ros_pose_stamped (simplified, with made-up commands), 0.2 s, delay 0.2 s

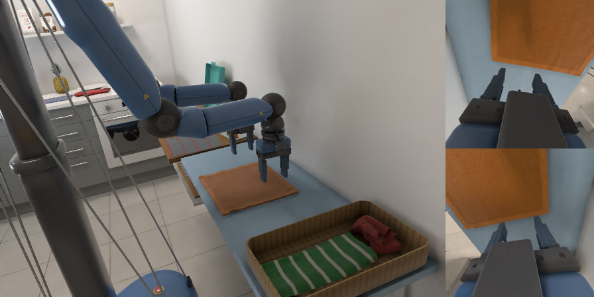R 526 -180 81, -2 0 -100, 100 -6 -2, 60. L 524 64 80, 1 0 -100, -100 0 -1, 60. Base. Camera 144 -899 540, 27 88 -40, 93 -34 -11
right_pose: {position: {x: 0.5257, y: -0.1801, z: 0.0807}, orientation: {x: -0.727, y: -0.686, z: 0.007, w: 0.009}}
right_gripper: {position: 0.0603}
left_pose: {position: {x: 0.5244, y: 0.0645, z: 0.0804}, orientation: {x: -0.706, y: 0.708, z: -0.003, w: 0.001}}
left_gripper: {position: 0.0598}
base: {forward: 0.0000, left: 0.0000, turn_left: 0.000}

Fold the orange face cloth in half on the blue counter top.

right_pose: {position: {x: 0.5317, y: -0.1789, z: 0.0815}, orientation: {x: -0.706, y: -0.708, z: 0.000, w: -0.001}}
left_pose: {position: {x: 0.5335, y: 0.0646, z: 0.0818}, orientation: {x: -0.706, y: 0.708, z: -0.001, w: -0.001}}
